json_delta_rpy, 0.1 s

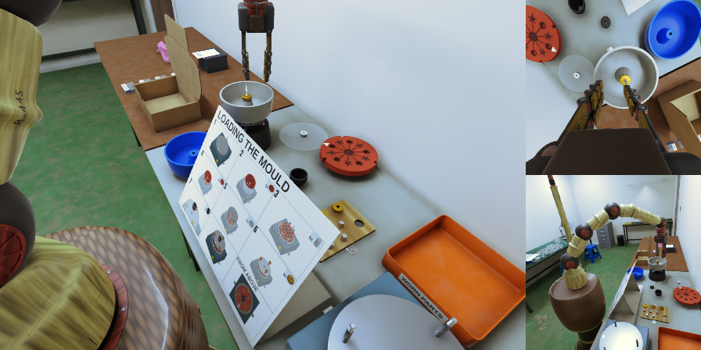R 686 358 247, 0 0 -100, -78 62 -1, 42. Base. Camera 141 -269 613, 49 54 -69, 74 -67 1

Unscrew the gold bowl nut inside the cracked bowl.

{"arm": {"position": {"x": -6.5, "y": 4.0, "z": -12.3}, "rotation": {"roll": -0.2, "pitch": 0.0, "yaw": -2.1}}}
